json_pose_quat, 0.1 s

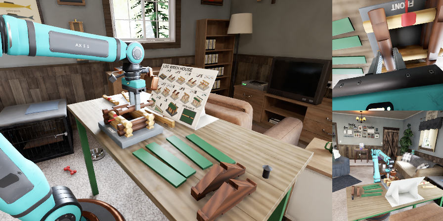R 435 39 139, 0 1 -100, -7 100 1, 28. Camera 77 -614 405, 59 72 -37, 77 -64 -2
{"arm": {"position": [0.435, 0.039, 0.139], "rotation": [0.001, -0.033, 0.999, 0.005], "gripper": 0.028}}

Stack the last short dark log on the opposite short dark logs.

{"arm": {"position": [0.428, 0.026, 0.127], "rotation": [0.001, -0.002, 1.000, 0.000], "gripper": 0.025}}
